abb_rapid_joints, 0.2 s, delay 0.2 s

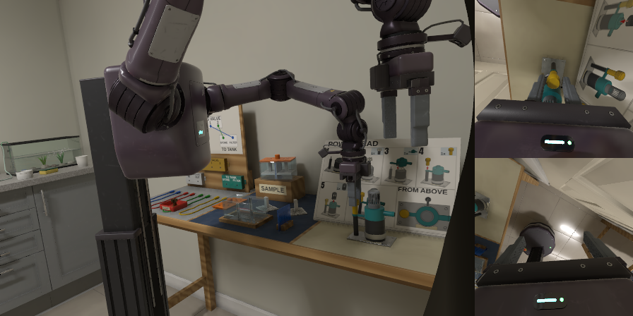R joints -41 146 44 84 -82 40 126, 535 -289 346, 0 0 -100, 0 -100 0, 110. L joints 98 22 -113 79 -72 11 -62, 546 115 113, 0 0 -100, 50 86 0, 33. Torso joints 745. Base. Camera 332 -841 412, -13 98 -15, 99 11 -10
T_ROB_R: MoveAbsJ [-40.5,146.1,43.5,83.5,-81.8,40.2,125.9], vmax, fine, tool0;
T_ROB_R: g_MoveTo 110.0;
T_ROB_L: MoveAbsJ [98.4,21.5,-112.7,79.4,-72.1,11.0,-62.0], vmax, fine, tool0;
T_ROB_L: g_MoveTo 33.1;
Set_torso [745.3];
Set_base [0.0,0.0,0.0];

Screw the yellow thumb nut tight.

T_ROB_L: MoveAbsJ [99.1,21.4,-113.6,79.9,-71.3,11.4,-12.6], vmax, fine, tool0;
Set_base [0.0,-0.1,0.0];
